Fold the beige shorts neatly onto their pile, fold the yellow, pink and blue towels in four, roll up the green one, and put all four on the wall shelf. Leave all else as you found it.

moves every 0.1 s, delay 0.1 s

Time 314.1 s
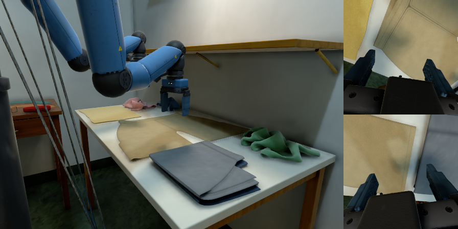C514 R503552463500600500576500435094e461513398 L459536543500600500576500435094e405502489

hold
R502497500501498499500 L499497501502502499500
R505492501502496497500 L497493503504504498500
R507488502503494495500 L496490504506506498500
R508486502504492494500 L495489505507508498500
R509484502504491493500 L495487505507509497500
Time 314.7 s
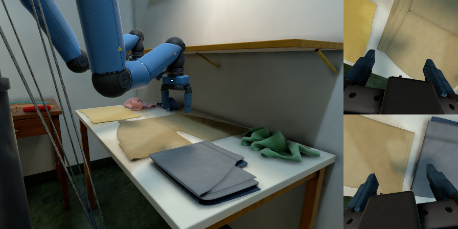C514 R505549464505600504580498440094e461513397 L458533544503600507571503430094e404503488

R510483502504491493500 L494486506508509496500
R510482503504491493500 L494485506509509496500
R510480503505490492500 L494483506509510496500
R511478504505489492500 L494481507510510496500
R512476504505489492500 L494481507510511496500
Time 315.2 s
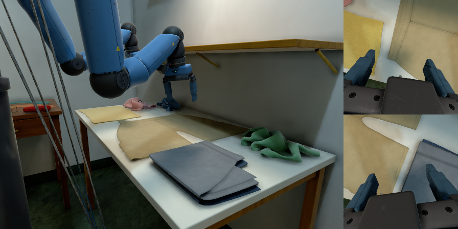C514 R511538465517597514589491456094e460513396 L455524547513597521557510419094e399506485

R512474505506489491500 L494479507511512496500
R511473505506488490500 L494478507511512496500
R511472505506488490500 L493477507511512495500
R511471506506487491500 L493476507511512495500
R511469507505487490500 L493475507512512496500
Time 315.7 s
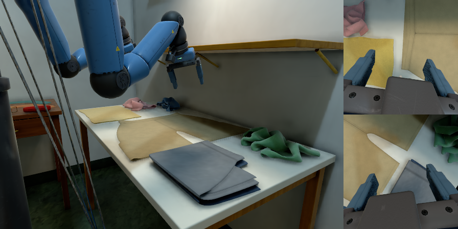C514 R517524468529591530594478475094e461513396 L452512551528589536539524411094e394508482

R512468506504488489500 L494474507512512498500
R512468506503489489500 L493474507512511500500
R511467506502490488500 L493473507512510501500
R510466506502491487500 L493473506511509501500
R510466506501491488500 L492473506511509502500
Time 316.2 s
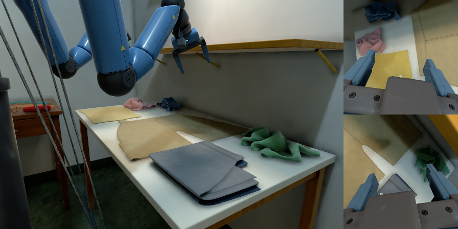C514 R523506471539582542591459494094e464512399 L448498555538579548521543412094e392509482

R510466505501491488500 L492473506511509502500
R510466505501491488500 L493473506511509502500
R509467506501491489500 L494474505511508502500
R508468506501492490500 L494475504510508502500
R508469505501492490500 L494475505509508501500
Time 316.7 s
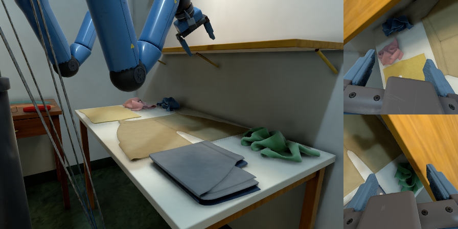C514 R529487474548571551580440508094e470510407 L444483558544570556505561421094e392507486

R507470504501493490500 L495476504509507501500
R507471504501493491500 L495478504508506501500
R506473504501494492500 L495479503508506501500
R505475504500494493500 L496480503507506501500
R504478504500495493500 L496482502506505501500
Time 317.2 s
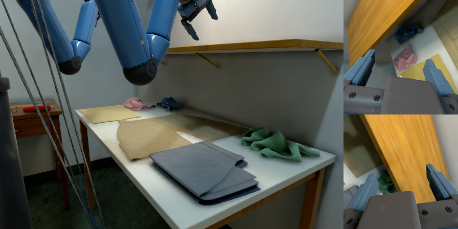C514 R532472477552562559567428517094e477507414 L441471560551561560494573432094e393505491

R503484503501497495500 L498488502504504501500
R501493501 L499495501
R500498500500499500500 L499499500501500500500
R500500499
hold
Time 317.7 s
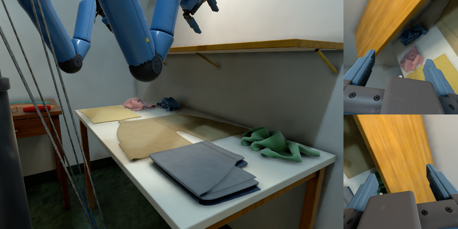C514 R533466478553559561562424520094e481505417 L440467561553559561490576436094e393504494

hold
R499504498501502502500 L499504498498498499500
R496511495502505505500 L497510494495496498500
R493516493502507507500 L496516491493494497500
R492519491502507509500 L495519489492492496500
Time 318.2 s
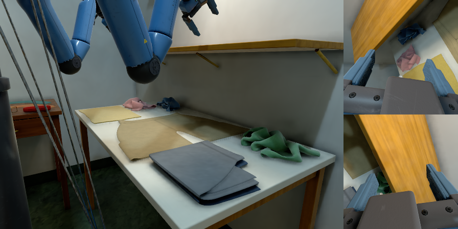C514 R533469477553560560565426517094e479506416 L440469560552560561493574433094e392505492

R492521490503508510500 L494521488490491495500
R491524489503509511500 L494523487490491495500
R490526489503510511500 L494526487489490495500
R491528489504511512500 L494528486488489495500
R491530489504511513500 L494529485488489494500
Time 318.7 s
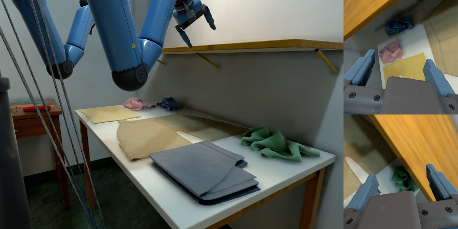C514 R528483471550567555581441499094e471510407 L436483553547567557514558420094e387509482

R490531488504511514500 L495530484487489494500
R490532488503512514500 L495531484487488495500
R491534488502513513500 L494533484487487496500
R491534489500513513500 L494534484487487498500
R491534488498513513500 L495534484487487500500
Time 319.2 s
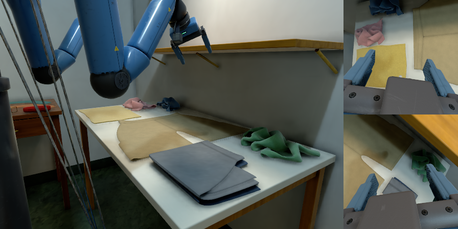C514 R523501464544576548590464475094e461513395 L433500544541576550538535414094e380513469

R492534489497513512500 L495534484488488500500
R492534489497512512500 L495534484488488501500
R492534489497512512500 L496534484488488501500
R493532490498512511500 L496532484488488501500
R493530491498511511500 L496530485489489500500
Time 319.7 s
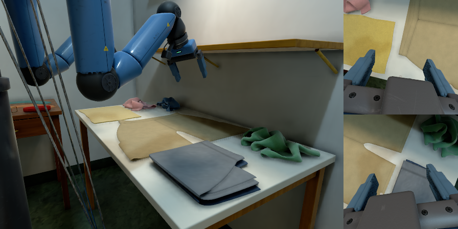C514 R518520458535587535588483455094e455514388 L431519535529587539558517420094e375513460

R494529492498510510500 L497529486490489500500
R495527493498510509500 L498527488490490501500
R495524493498509508500 L498525489491491501500
R496522494498508508500 L499522489492492500500
R496520495498507507500 L499520490493493500500
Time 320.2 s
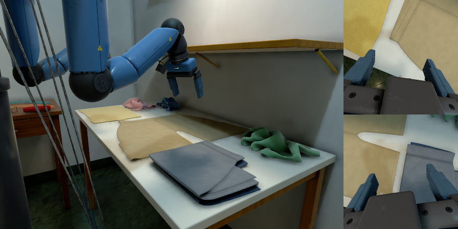C514 R515535454524593526579496439094e452513385 L429534528522594527572504431094e372513456

R497514496499505505500 L499513493495495500500
L499505497
hold
L500500500
hold
B502503497
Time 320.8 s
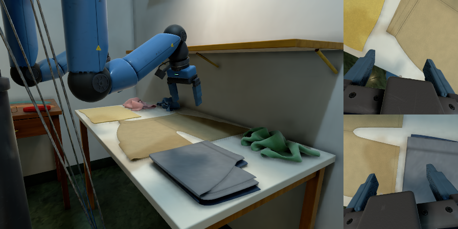C514 R514539453520595524576500435094e452513385 L429539526520595523576500435094e371513455

B509511488
B518521476
R500501504499500500500 B525531466
R500501506 B531538458
B536542453
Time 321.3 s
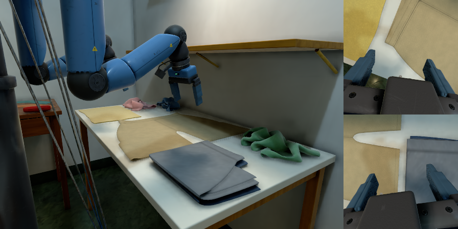C514 R515539456522595522570500429094e449513392 L436539536522595522571500429094e372513467

B538544451
B536542452
B532538456
B527532463
B519523473
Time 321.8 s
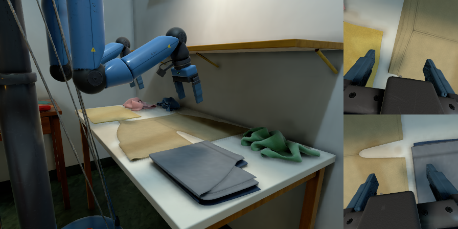C514 R519540466526595517557500418094e442513414 L455539558525595517557499418094e379513501

B510513485
hold
hold
hold
hold
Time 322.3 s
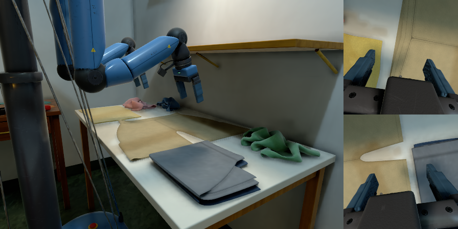C514 R520539467526595517553500415094e440513420 L459539562526595516554500416094e383513511

hold
hold
hold
hold
hold
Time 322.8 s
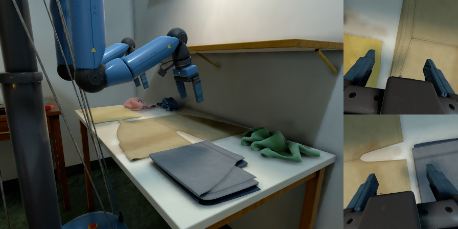C514 R520540468526595516553500415094e440513420 L460539562526595516554499416094e383513511

hold
R500501500 L500501500
R500506501e500506500 L500507501e500506500
R500514501e500514500 L500514501e500514500
R500520500e500520500 L500520500e500520500
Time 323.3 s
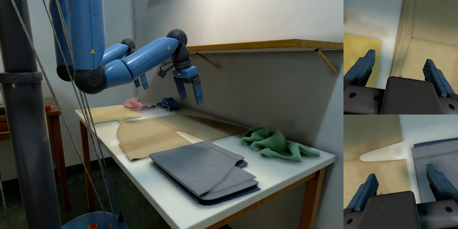C514 R520541467526595517553500415094e440514420 L459540562526595516554500416094e383514511

R500525499e499521499 L500524499e499521499
R500524499e499521499 L500524499e499521499
R500522500e499521500 L500522500e499521500
R500520501e500521500 L500520500e500521500
R500520500e500521500 L500521500e500521500
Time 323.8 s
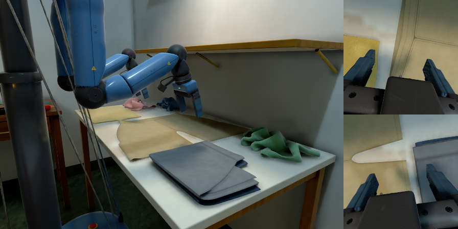C514 R520555467526595517553500415094e440525420 L459554562526595516554500416094e382525510

R500520500e500521500 L500521500e500521500
R500521500e500521500 L500520500e500521500
R500520500e500521500 L500519500e500521500
R500518500e501521501 L500518500e501521501
R500512500e502520501 L500513500e502520501
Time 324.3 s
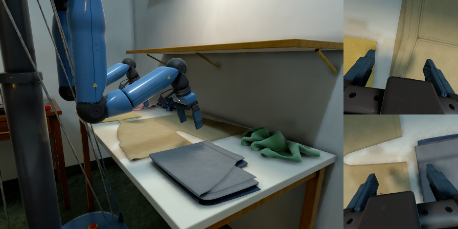C514 R520566467526595517553500415094e440537420 L460565562526595516554500416094e382537510

R500505500 L500506500
hold
hold
hold
L499500500
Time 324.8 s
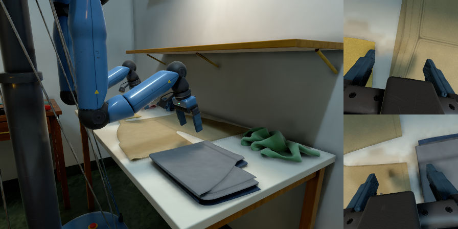C514 R520568467526595517553500415094e440542420 L460568562526595516554500416094e383542511

R501501501500500500497 L500500501500500500497
R508501506 L507501504
R517501512500500500492 L514501507500500501492
R524501517 L519502510499500501500
R528502520500500500494 L523502512499500501493
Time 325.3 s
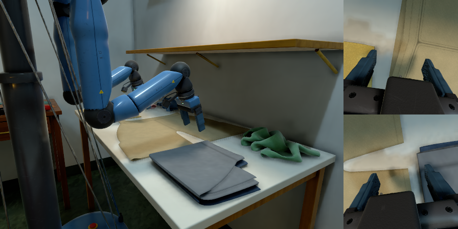C514 R525568471526595517553500415086e444542422 L463568564525595516554500416086e386542513

R531501522 L525502513499500501500
R533501524501500499494 L527502513499500501494
R535501526 L528503514499500502500
R537501527501500499494 L530503515499500502493
R539502528 L532502516
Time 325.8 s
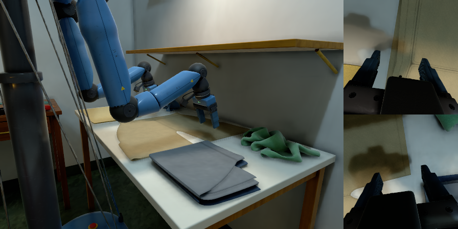C514 R541569482527595517553500415075e461540433 L476570570523596514554500416075e400541522

R539502529500500499494 L532502517499500501494
R539501528 L531502516
R538501528501500499495 L530502516499500501495
R537501526 L529502515
R535501525501500499495 L528502514500500501496
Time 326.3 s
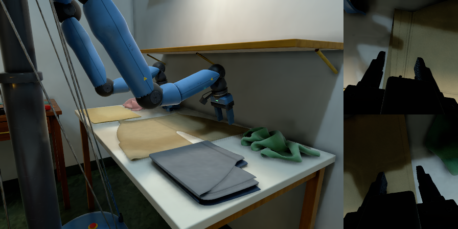C514 R564571499528595517553500415058e480532445 L495571580520597512554499416057e416535532

R532501523 L526502513500501502500
R529501521500500499497 L523502512499501501497
R526500519 L520501510499500500500
R522500516501500499500 L517501509
R513500509 L511500505500500500500
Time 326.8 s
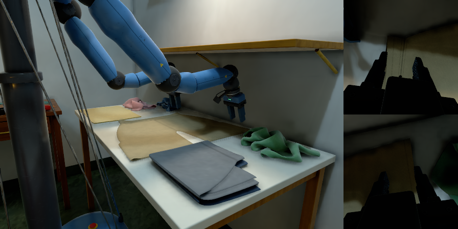C514 R581571511528594518553500415050e496518456 L509573587518598511553500415050e429528539

hold
hold
hold
hold
hold
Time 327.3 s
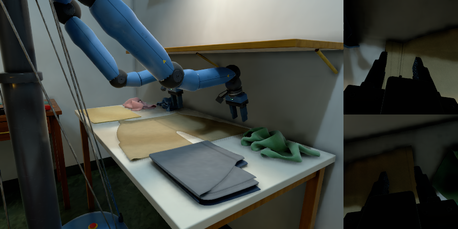C514 R583571512529594518553500415050e499515458 L510573587518598511553500415050e432526540

L500500501
R500499500e500503500 L500499500e501503500
Re500507500 Le501506500
Re500510500 Le502509501
Re500512500 Le502511501
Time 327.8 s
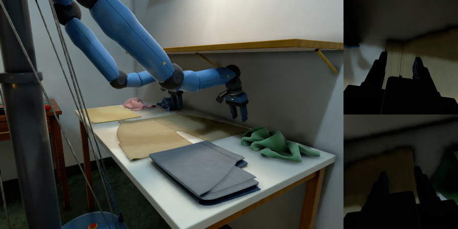C514 R583571512529594518553500415050e499516458 L510573587518598511553500415050e432527540

R500499500e501515501 Le503513502
Re501517501 L500499500e504515502
Re502517501 Le504516502
Re502517501 Le504516502
Re502517502 Le505516503
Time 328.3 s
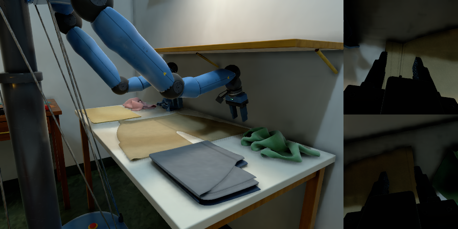C514 R583571512529594518553500415050e499525458 L510572587518598511553500415050e433535541

Re503517502 Le505516503
Re503516502 Le505516503
Re503515502 Le505514503
R500500500e503513502 Le505512503
Re502511502 Le504510502
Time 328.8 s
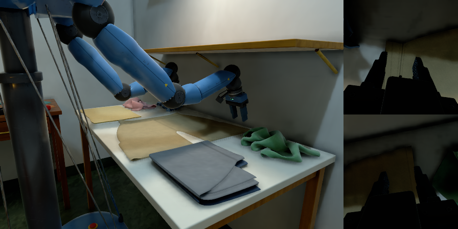C514 R583571512529594518553500415050e501534459 L510572587518598511553500415050e436543543

Re502509501 L500500500e503508502
Le502506501
R500500500
hold
hold
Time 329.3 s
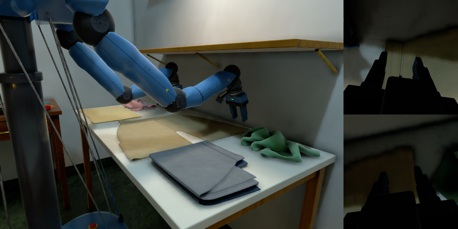C514 R583571512529594518553500415050e502538459 L510572587518598511553500415050e437547544

L499501500
hold
hold
R506504504 L502503502500500501500
R513507508499499501500 L505506504500500502500
R516510509 L507510505499500502500
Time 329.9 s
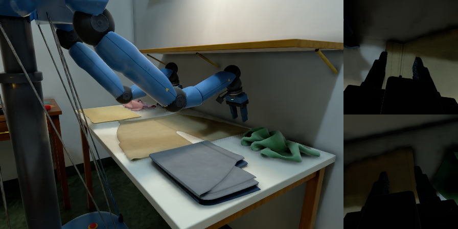C514 R584572513529594518553500415050e502537460 L511573588517598511553500415050e437547544

R516513509 L507513505499500502500
R513516508 L507514505499500502500
R510516507500500500500 L506515504498500502500
R507515505 L505514504499500502500
R504513503 L504512503499500501500
